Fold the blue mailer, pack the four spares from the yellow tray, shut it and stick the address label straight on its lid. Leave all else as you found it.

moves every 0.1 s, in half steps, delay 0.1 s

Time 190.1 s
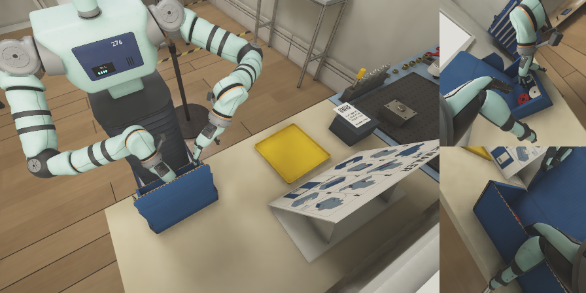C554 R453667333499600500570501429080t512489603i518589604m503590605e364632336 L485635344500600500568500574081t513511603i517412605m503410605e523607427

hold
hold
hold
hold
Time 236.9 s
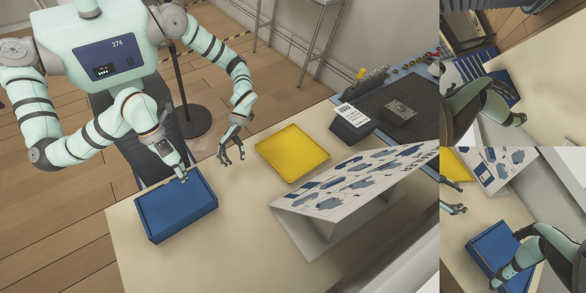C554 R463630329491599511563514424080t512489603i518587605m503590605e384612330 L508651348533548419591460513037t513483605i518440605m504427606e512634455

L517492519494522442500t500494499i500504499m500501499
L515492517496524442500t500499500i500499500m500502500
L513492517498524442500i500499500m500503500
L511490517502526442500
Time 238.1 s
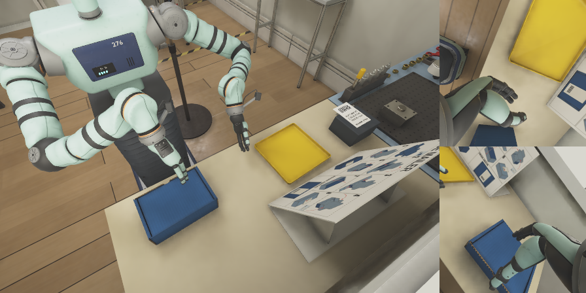C554 R463630329491599511563514424080t512489603i518587605m503590605e384613330 L518648359524520405505402481030t513482604i518440605m504439606e517625466

hold
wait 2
R496496502
R494496502 L496496502
hold
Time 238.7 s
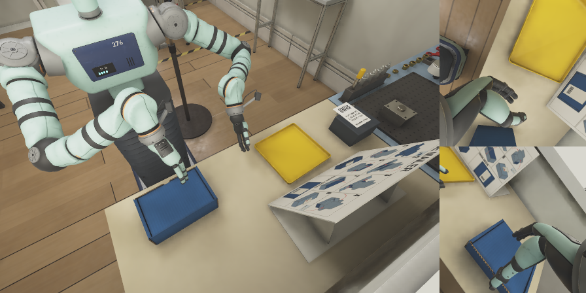C554 R463630329491599511563514424080t512489603i518587605m503590605e384612330 L518648359524520405505402481030t513482604i518440605m504439606e517625466

R496496502
hold
hold
B501502501
B503510505
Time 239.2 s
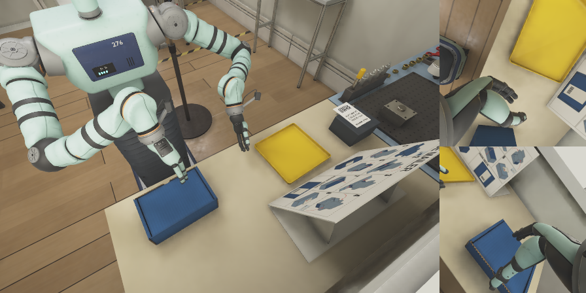C554 R463630329491599511563514424080t512489603i518587605m503590605e384612330 L518648359524520405505402481030t513482604i518440605m504439606e517625466

B507520511
B511530516
B514540521
L506502504 B516548525
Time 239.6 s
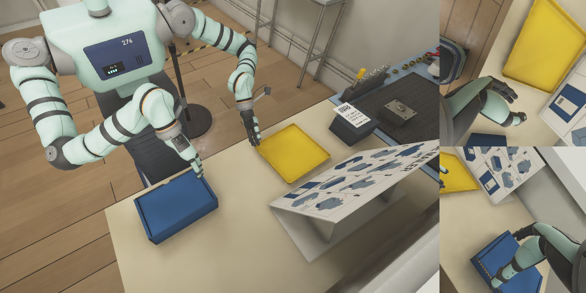C554 R477630334491599511566514426080t512489603i518587605m503590605e395612332 L531648365528520406505402481030t513482604i518440605m504439606e524625471

B518554528
B520558530
B521561532
B520561532
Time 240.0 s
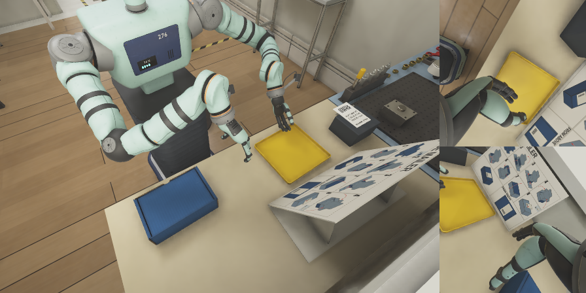C554 R512630347490599510572514432080t512489603i518587605m503590605e429612337 L562648383536520409507402481030t513482604i518440605m504439606e545625487

B520560531
B519556529
B517551527
B515544523
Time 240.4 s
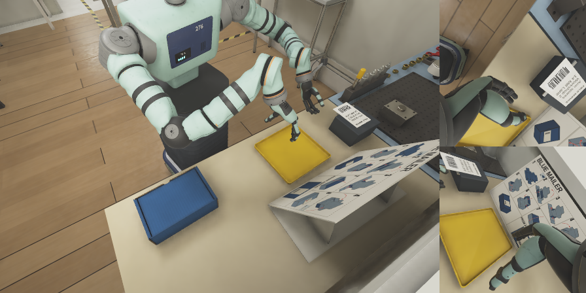C554 R547630364489599508578514439080t512489603i518587605m503590605e465612346 L594648405544520413509402482030t513482604i518440605m504439606e567625507

B512535518
B509526513
B506515508
hold
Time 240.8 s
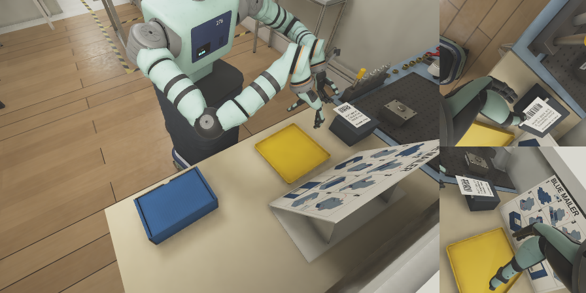C554 R565630375489599508581514443080t512489603i518587605m503590605e487613354 L610648418548520415510402483030t513482604i518440605m504439606e580625520

hold
hold
hold
hold
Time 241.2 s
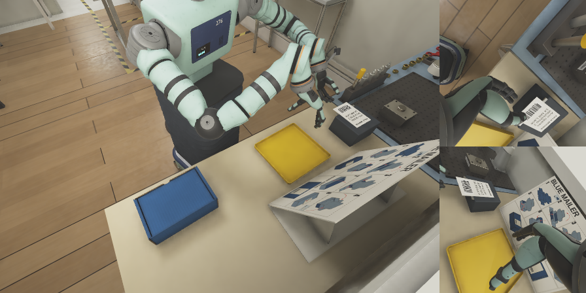C554 R565630375489599508581514444080t512489603i518587605m503590605e489613354 L610648418549520415510402483030t513482604i518440605m504439606e581625521

hold
hold
hold
hold
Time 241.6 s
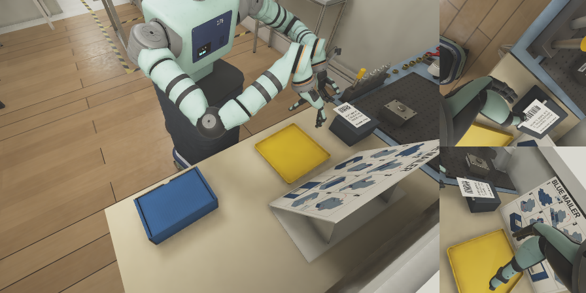C554 R565630375489599508581514444080t512489603i518587605m503590605e489612355 L610648418549520415510402483030t513482604i518440605m504439606e581625521

hold
L494510496
L490520493502500500500
L492512495
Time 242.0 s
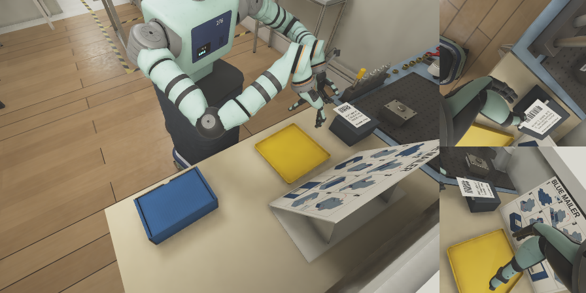C554 R565630375489599508581514444080t512489603i518587605m503590605e489612355 L610650418549520415510402483030t513482604i518440605m504439606e580626521

hold
hold
L507498484
L518498463
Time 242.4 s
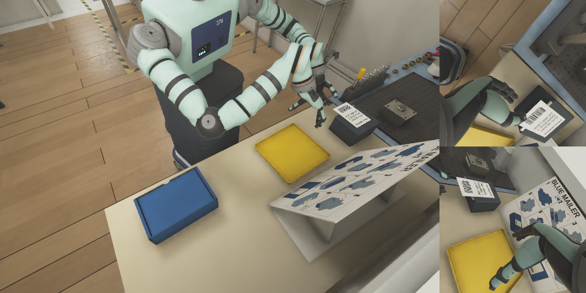C554 R565630375489599508581514444080t512489603i518587605m503590605e489612355 L609651417549521415510402482030t513482604i518440605m504439606e580627520

L523498456
L522498461
L510496475
hold
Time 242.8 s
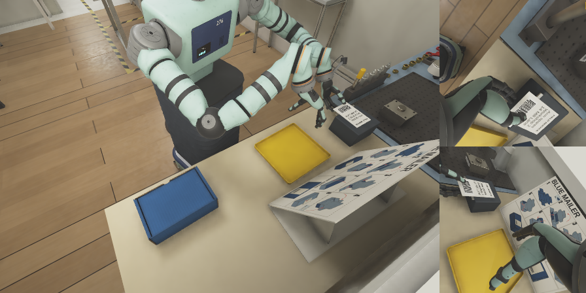C554 R565630375489599508581514444080t512489603i518587605m503590605e489612355 L615652408549521415510402482030t513482604i518440605m504439606e583628511

hold
hold
hold
hold
L498496500
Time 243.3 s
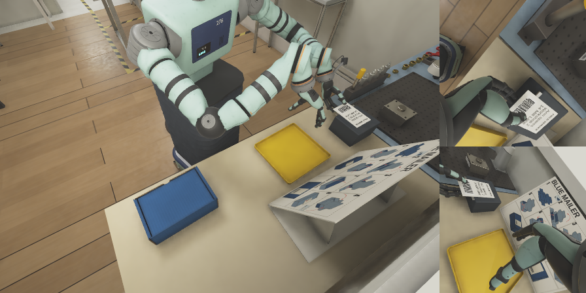C554 R565630375489599508581514444080t512489603i518587605m503590605e489612355 L614652408549521415510402482030t513482604i518440605m504439606e583628510

L500496500
hold
hold
hold
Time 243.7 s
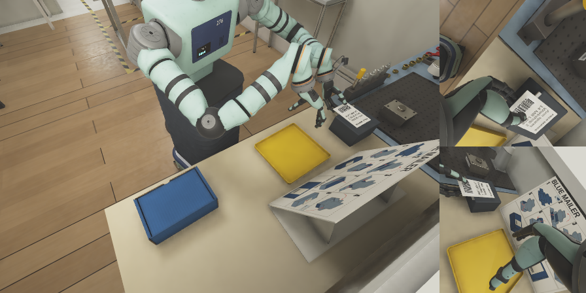C554 R565630375489599508581514444080t512489603i518587605m503590605e489612355 L615652408549521415510402482030t513482604i518440605m504439606e583628510

Lt500495500i500505500m500506500
hold
Lt500495500i500505500m500506500
Lt500496500i500505500m500506500
Lt500496500i500505500m500506500
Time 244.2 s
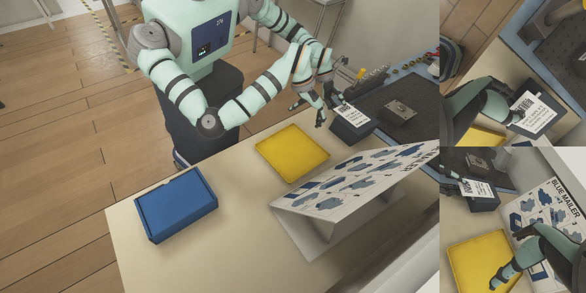C554 R565630375489599508581514444080t512489603i518587605m503590605e489612355 L615652408549521415510402482019t513477605i518445605m504446606e583628510

Lt500496500i500505500m500506500
Lt500496500i500505500m500506500
Lt500495500i500505500m500506499
Lt500495500i500505500m500506499
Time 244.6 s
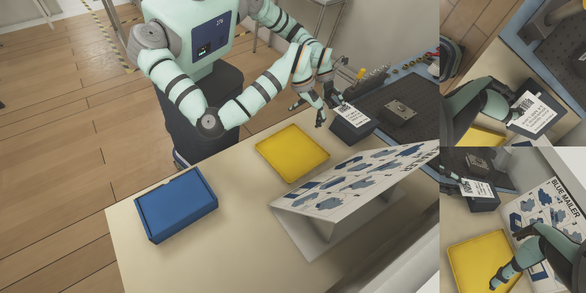C554 R565630375489599508581514444080t512489603i518587605m503590605e489612355 L615652408549521415510402482008t513472605i518451605m504453606e583628510

Lt500495500i500506500
Lt500495500i500505500
Lt500497500m499500500
Lt500492497i500505498m500502499
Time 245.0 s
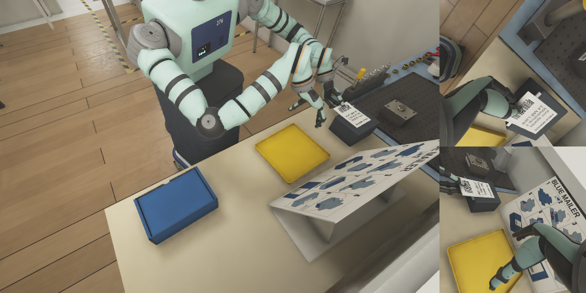C554 R565630375489599508581514444080t512489603i518587605m503590605e489612355 L615652408549521415510402482000t513468605i518457606m504457605e583628510

Lt501485493i499509495m500505497
Lt502481491i499512493m501507496
hold
L496496502500498500500i497512494m501507497
